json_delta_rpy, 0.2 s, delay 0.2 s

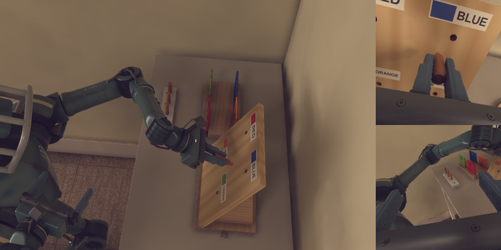R 257 -107 409, 26 96 -14, 96 -27 -5, 110. L 633 98 275, 85 1 -53, 1 -100 0, 17. Base. Camera 572 -624 1342, -3 62 -79, 100 8 2

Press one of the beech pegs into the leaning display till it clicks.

{"left": {"position": {"x": 0.8, "y": -1.5, "z": 1.3}, "rotation": {"roll": -0.1, "pitch": -0.2, "yaw": 0.0}, "grip": 0.00}}
